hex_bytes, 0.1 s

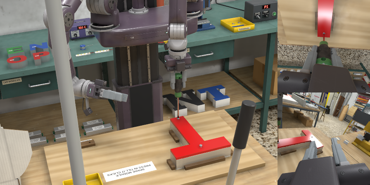R -103 747 1408, 91 7 -42, -33 -50 -80, 38. L 114 761 1521, -1 100 1, -98 0 -19, 33. Base. Camera 1854, -2 46 89, 100 5 0

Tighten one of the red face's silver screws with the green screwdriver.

8008008008008008009898017FA8017F8802A8CFFF800800800
